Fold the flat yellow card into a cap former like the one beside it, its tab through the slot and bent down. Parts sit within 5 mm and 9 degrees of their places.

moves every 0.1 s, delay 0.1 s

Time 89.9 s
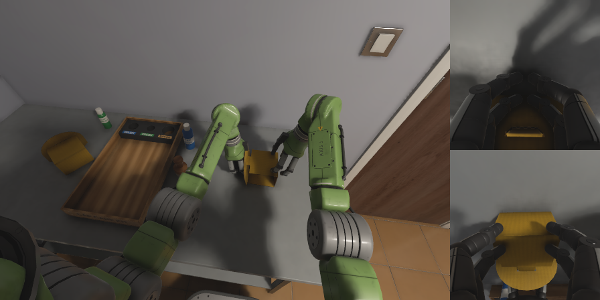C550 R545644359473596505483500401060t518462647i518538647m482538646r482462647e554604282 L513660364523597496517500599006t518511646i518489646m482489647r482511646e470609296

hold
R499500499
R496500500r500501500
R493500501
R492501501 L499499499500500498500
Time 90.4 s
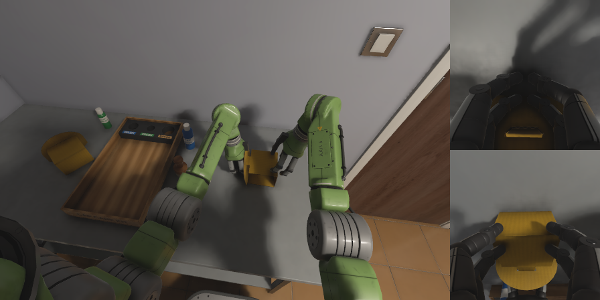C550 R545644359473596505483500401060t518462647i518538647m482538646r482462646e553604282 L513660364523597496517500599006t518511646i518489646m482489646r482511646e470609296

R491501501500500501500m500500501 L498499499500500497500
R491502500 L497498499499500495500
R491503500500500501500 L497498499499500493500
R491504500500500502500m500499500r500499500 L497498500499500494500
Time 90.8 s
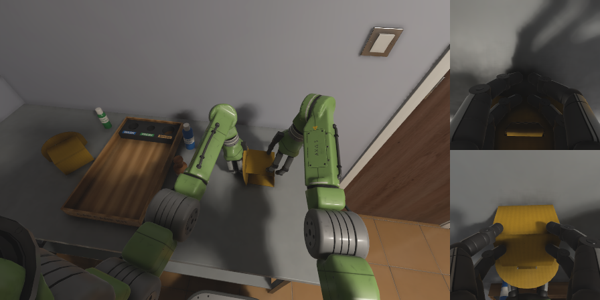C550 R541645360472596505483500401060t518462647i518538647m482539647r482463646e552605282 L512660364528596495517500599006t518511646i518489646m482488647r482511647e468609295

R492505500501500502500
R493505500 L500499499500500499500
R492505499
hold
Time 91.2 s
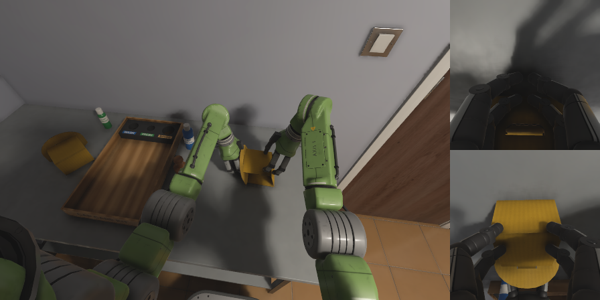C550 R538646360470595505484500401060t519462647i518538646m482539646r482462646e552606283 L512659364534594494517500599006t518511646i518489646m482488647r482511647e466610295

R497503499
R499503499m500498501 Li500499500
R501504498 Lm500501500
Rr500499501
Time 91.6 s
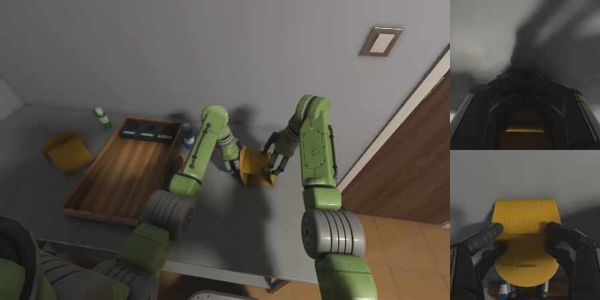C550 R538646361470595505484500401061t519462647i518538646m482539646r482462646e552606283 L511659364534594494517500599006t518511646i518489646m482488647r482511647e466610295

R501504499
Rr500500501
hold
L498499500500500500500
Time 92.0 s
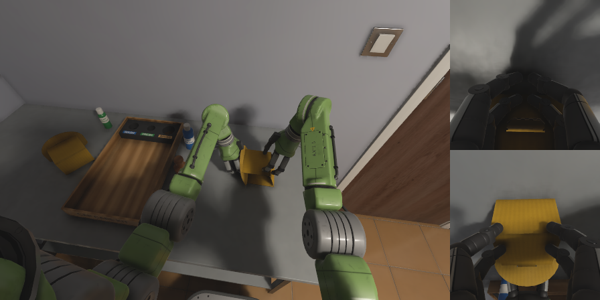C550 R538646361469595505484500401061t519462647i518538647m482539647r482462647e552606283 L512660364534594494517500599007t518511646i518489646m482489647r482512647e466610295

Rr500499500 L484498503500500497500
Ri500499500 L469495505499500494500m500499500
Rm500498500 L467485505499500493500
L475474504499500495500
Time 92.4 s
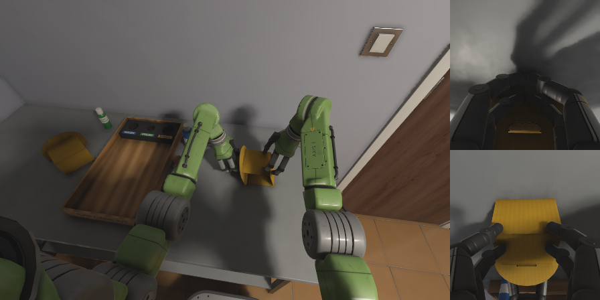C550 R538646361469595505484500401061t518462647i518538647m482538647r482462647e552606283 L505658366539592493517500599007t518511646i518489646m482489646r482512647e462610296

L489467502499500497500
L502469500
Rm500498500 L516483498
L524500496
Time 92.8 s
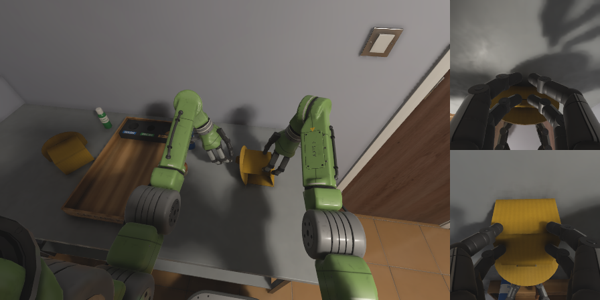C550 R538646361469595505484500401060t518462647i518538646m482538647r482462647e552606283 L499646367544590492517500599007t518511646i518489646m482488647r482512647e459605297

Ri500499501 L515510497
L502512499
L498512499
L501513499
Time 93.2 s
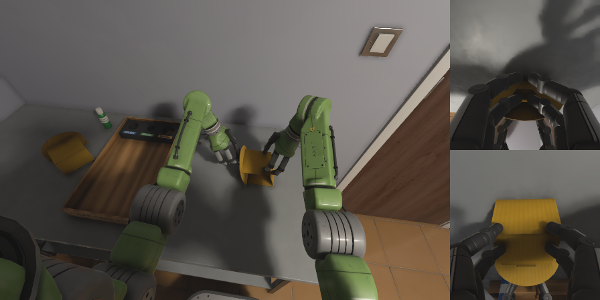C550 R538646361469595505484500401060t518462647i518538647m482538647r482462647e552606283 L505648366544590492517500599007t518511646i518489646m482488646r482511646e461606297

Rm500498500 L505512499
L508509498
L511504497m500500501
Ri500499500 L512501497r500501501
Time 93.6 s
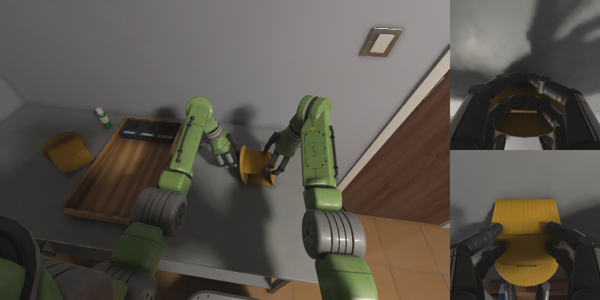C550 R538646361469595505484500401060t518462647i518538647m482538646r482462647e552606283 L507653366544590492517501599007t518511646i518489646m482489646r482511646e462608297

hold
L504499499
hold
Ri500500499 Lm500499500
hold
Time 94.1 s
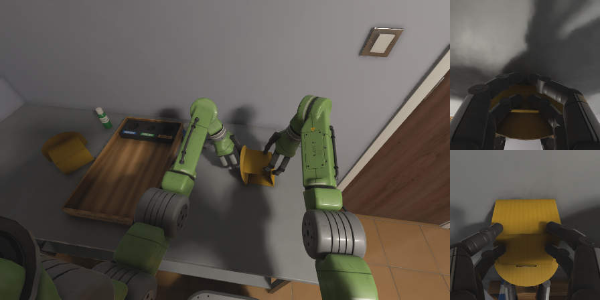C550 R539646361470595505483500401060t519462647i518538647m482538646r482462647e552606283 L510653365543590492517501599007t518511646i518489646m482489647r482512647e463608296

hold
Rt500501500m500498501 L501499499
L493499501501500502500m500498500
L484497502501500505500
L479489503501500509500m500499500
R499502498499500499500 L479479503502500512500
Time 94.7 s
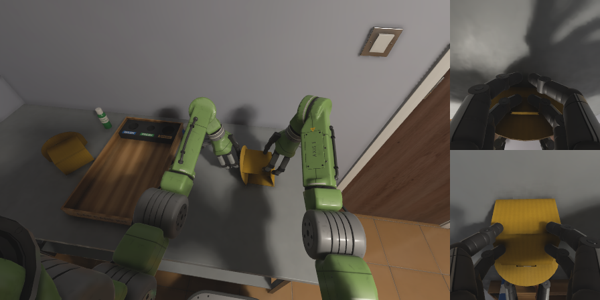C550 R538646361469595505483500401060t519462647i518538646m482538646r482462647e552606283 L506653366540591493517500599007t518511646i518489646m482488646r482512647e462608296

R500495498499500494500 L486467502503500515500m500501500
R502487498499500489500r500501500 L496460500503500517500
R513484497498500486500i500500501m500501500 L511461498503500517500
R524490495497500485500 L523469495502500516500
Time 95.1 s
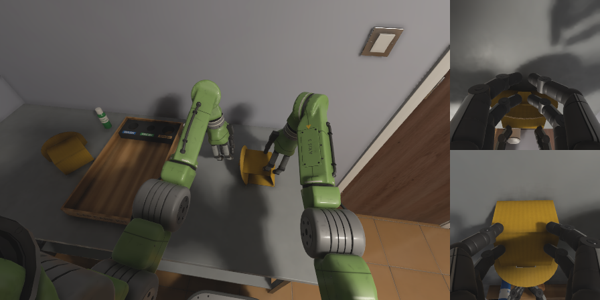C550 R539643360477597504484500401060t519462647i518538646m482536647r482461647e550603283 L500640367520598497517500599007t518511646i518488646m482488646r482512647e466599297

R529510495498500487500 L528484494502500513500
R527531495499500491500e503511496 L527500494501500509500e514493502
R519542496 L519518496
R509542498 L510529498
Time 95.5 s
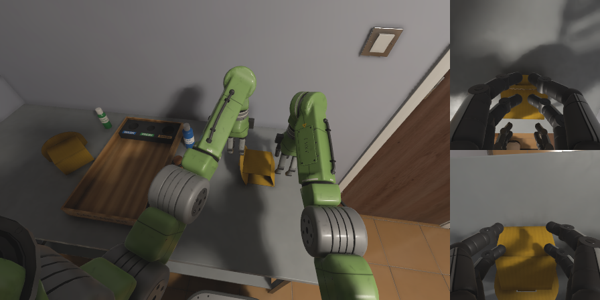C550 R551648358495600501484500401060t519462647i518538647m482537647r482462647e550602282 L510633365501600499517501599007t518511646i518488646m482489646r482512647e476591299

R501530499 L505529498501500500500
R497515499 L504521497
R497505499 L508510496
L514502496
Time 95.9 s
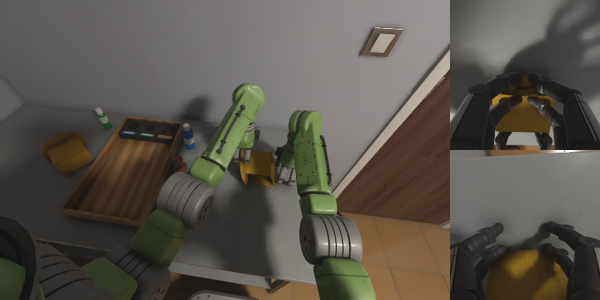C550 R553661358496600501484500401060t519462647i518538647m482537647r482462647e551609281 L514645364500600500516500599007t518511646i518488646m482489646r482511647e478597297

L517501496
R499502499500500500500i500501500m500501500 L520501496r500501500
Rm500501499 L519502496
L516502496m500499501r500502501
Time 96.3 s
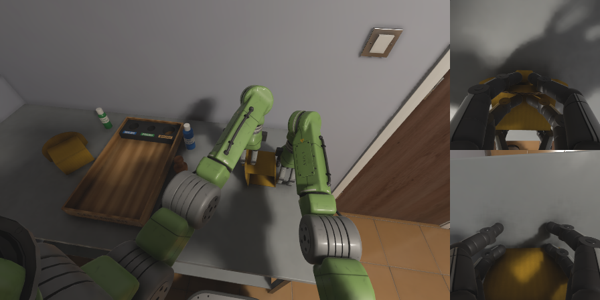C550 R553661358497600501483500401059t519462647i518537646m482537647r482461647e551609282 L520644364500600500516500599007t518511646i518488646m482490646r482510646e481596299

Ri500501500r500501500 L512502497i500501500
Rm500501500 L508503497t500500501m500498502r500503502
Ri500501501 L505503498m500497502
L503503498
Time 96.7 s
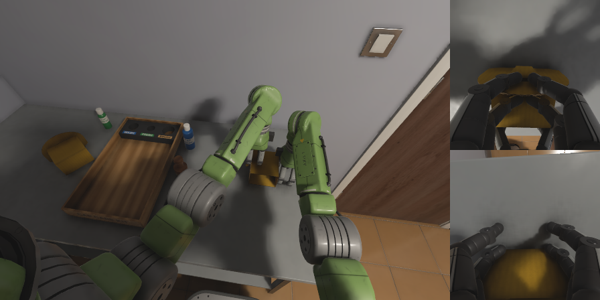C550 R553661358497600501483500401059t519462647i518538646m482538646r482462647e551609282 L525644363500600500516500599007t518511646i518488647m482491646r482510646e483595299

Lt501501500r500504501
Rm500501500 Li500502500m500496501
R498501499t500497500i500504501m500504500r500498500 L502502498t500503501i500499500m500493502r500507502
R503497498t500491500i500511501m500511500r500491500 L497497499t500510500i500493500m500486502r500514502
R509491497t500486500i500519500m500519500r500484500 L493490500t500517500i500485500m500478501r500521501e497499501
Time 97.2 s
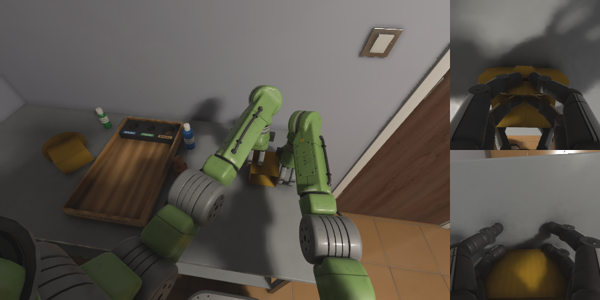C550 R554661358497600500483500401062t519461647i518539646m482539646r482461647e551609282 L525644363500600500517500599009t519513647i518488647m482489646r482511646e484595299

R515473496t500484500i500521499m500520499r500480499e503496500 L492474500t500519499i500480500m500478500r500522500e498490504
R518456495t500484500i500517499m500516500r500482500 L493461499t500516500i500481500m500484499r500516499
R518448495t500483500i500514500m500514500r500484500 L489458500t500514500i500483500m500487500r500513500
R516447496t500483500i500514500m500514500r500485500 L482463502t500514500i500483500m500486500r500513500
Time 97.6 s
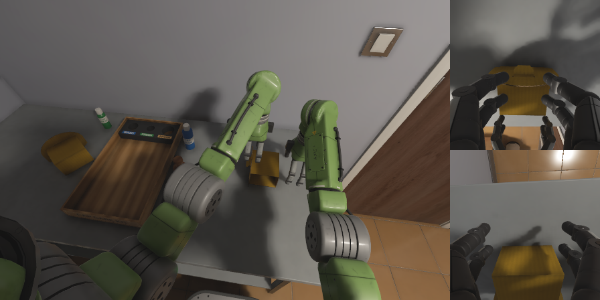C550 R560648356497600501483501401106t519440647i518562646m482562646r482439647e553606281 L522632363500600500517500599052t519535647i518467647m482465647r482535647e482591299

R514448497t500490500m500510500r500490500 L472471504t500516500i500483500m500484500r500516500
R513452498t500495500 L465479505t500517500i500482500m500483500r500517500
R510461498 L466488505t499518499i500482499m500482499r500518499
R506472497 L472493503t499515500i500482499m500482499r500518499
